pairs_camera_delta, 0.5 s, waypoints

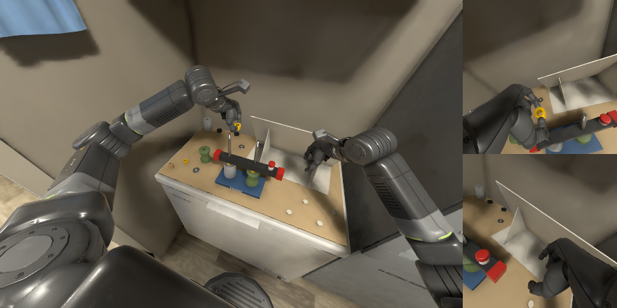R 279 32 568, -25 65 72, 24 -67 70, 31, tips 16 15 124, 15 79 125, 6 43 74, -10 40 66, -22 39 59. L 22 -96 569, 27 74 62, -29 67 -68, 9, tips 17 -30 107, 19 -63 108, 7 -45 62, -10 -42 56, -22 -42 51. Base. Head 23 44. Camera 1481, 0 -72 -70

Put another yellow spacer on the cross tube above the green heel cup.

R: position x=+1 y=+0 z=+0 rotation rx=+0.0 ry=+0.0 rz=+0.0 grip=+1 thumb thumb_x=+1 thumb_y=+0 thumb_z=+0 index index_x=+0 index_y=+0 index_z=+0 middle middle_x=+0 middle_y=+0 middle_z=+0 little little_x=+0 little_y=+0 little_z=+0 | L: position x=+66 y=+34 z=-28 rotation rx=-2.3 ry=+8.6 rz=+1.4 grip=-9 thumb thumb_x=+1 thumb_y=-8 thumb_z=-4 index index_x=+1 index_y=+10 index_z=-5 middle middle_x=+0 middle_y=+1 middle_z=+1 ring ring_x=+0 ring_y=+0 ring_z=+0 little little_x=+0 little_y=+0 little_z=+0 | base forward=+0 left=+0 turn_left=+0.0
